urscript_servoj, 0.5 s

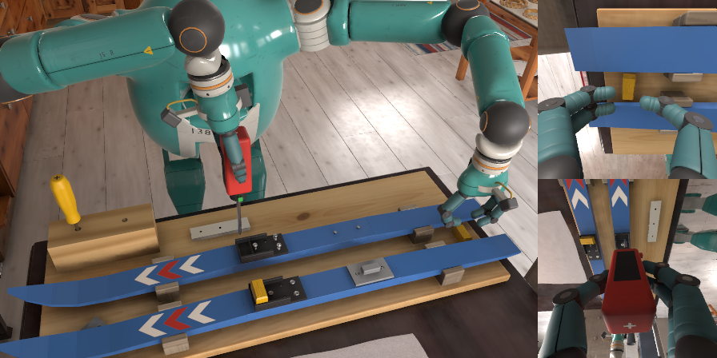R joints 128 52 -68 93 111 -94 -107, 489 -29 259, -1 17 -99, -100 -1 0, 35, tips 0 -27 145, 12 25 147, -12 25 147. L joints 102 85 -80 86 -81 81 -69, 550 407 63, -1 0 -100, -5 -100 0, 29, tips 0 24 130, 12 -22 131, -12 -23 131. Torso joints 379. Base. Camera 1081 -134 740, -73 20 -65, 26 96 -1
servoj([2.2372, 0.9104, -1.1868, 1.6218, 1.9443, -1.6437, -1.8719]) # right
rq_move(184) # right
set_thumb([0.000, -0.027, 0.145]) # right
set_index([0.012, 0.025, 0.147]) # right
set_middle([-0.012, 0.025, 0.147]) # right
servoj([1.7728, 1.4816, -1.3876, 1.5005, -1.4115, 1.4098, -1.1998]) # left
rq_move(196) # left
set_thumb([0.000, 0.024, 0.130]) # left
set_index([0.012, -0.022, 0.131]) # left
set_middle([-0.012, -0.023, 0.131]) # left
set_torso([0.379])
set_base([0.000, 0.000, 0.0000])

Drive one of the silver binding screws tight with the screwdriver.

servoj([2.2342, 0.8415, -1.2078, 1.5608, 1.9125, -1.6161, -1.8782]) # right
rq_move(214) # right
set_thumb([0.000, 0.010, 0.127]) # right
set_index([0.012, -0.003, 0.135]) # right
set_middle([-0.012, -0.004, 0.135]) # right
servoj([1.7716, 1.4826, -1.3875, 1.5013, -1.4105, 1.4084, -1.2005]) # left
rq_move(195) # left
set_thumb([0.000, 0.025, 0.130]) # left
set_index([0.012, -0.023, 0.131]) # left
set_middle([-0.012, -0.022, 0.131]) # left
set_base([0.000, 0.000, -0.0001])
